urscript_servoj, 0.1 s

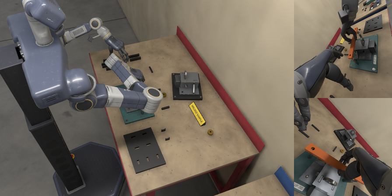R joints 10 68 -95 105 32 -101 96, 418 8 143, -2 -7 -100, 99 -11 -1, 21, tips 15 28 124, 24 63 126, 6 64 125, -10 43 56, -22 42 51. L joints 85 51 -80 111 86 -75 -42, 407 212 189, 9 -15 -98, -49 85 -17, 96, tips 15 12 123, 24 -105 124, 6 -106 125, -10 -40 66, -22 -39 60. Torso joints 650. Base. Camera -6 -904 1197, 31 57 -76, 88 -48 0
servoj([0.1720, 1.1804, -1.6512, 1.8268, 0.5498, -1.7694, 1.6799]) # right
rq_move(200) # right
set_thumb([0.015, 0.028, 0.124]) # right
set_index([0.024, 0.063, 0.126]) # right
set_middle([0.006, 0.064, 0.125]) # right
set_ring([-0.010, 0.043, 0.056]) # right
set_little([-0.022, 0.042, 0.051]) # right
servoj([1.4773, 0.8905, -1.4050, 1.9422, 1.5013, -1.3040, -0.7292]) # left
rq_move(0) # left
set_thumb([0.015, 0.012, 0.123]) # left
set_index([0.024, -0.105, 0.124]) # left
set_middle([0.006, -0.106, 0.125]) # left
set_ring([-0.010, -0.040, 0.066]) # left
set_little([-0.022, -0.039, 0.060]) # left
set_torso([0.650])
set_base([0.000, 0.000, 0.0000])

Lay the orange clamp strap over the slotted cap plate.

servoj([0.1649, 1.1826, -1.6528, 1.8210, 0.5527, -1.7716, 1.6679]) # right
rq_move(240) # right
set_thumb([0.018, 0.050, 0.117]) # right
set_index([0.022, 0.051, 0.122]) # right
set_middle([0.006, 0.054, 0.121]) # right
set_ring([-0.010, 0.042, 0.056]) # right
servoj([1.4787, 0.8900, -1.4057, 1.9434, 1.5010, -1.3040, -0.7294]) # left
set_ring([-0.010, -0.040, 0.065]) # left
set_little([-0.021, -0.039, 0.060]) # left
set_base([0.000, 0.000, -0.0002])
